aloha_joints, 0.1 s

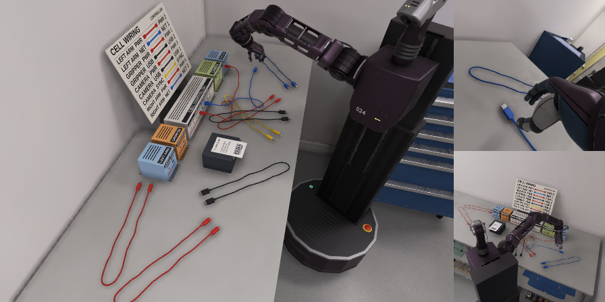R joints 141 63 101 63 -5 70 -43, -5 -651 78, -12 -14 -98, -77 64 1, 33, tips 12 16 104, 20 62 105, 6 62 105, -8 33 56, -18 33 50. Torso joints 632. Base. Camera 993 237 831, -45 -51 -73, -74 67 0
[2.459, 1.105, 1.769, 1.095, -0.093, 1.221, -0.757, 0.41, 0.012, 0.016, 0.104, 0.020, 0.062, 0.105, 0.006, 0.062, 0.105, -0.008, 0.033, 0.056, -0.018, 0.033, 0.050, 0.632, 0.000, 0.000, 0.000]

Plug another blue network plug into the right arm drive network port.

[2.435, 1.144, 1.793, 1.047, -0.072, 1.264, -0.698, 0.41, 0.012, 0.016, 0.104, 0.020, 0.062, 0.105, 0.006, 0.062, 0.105, -0.008, 0.034, 0.056, -0.017, 0.033, 0.050, 0.632, 0.000, 0.000, 0.000]
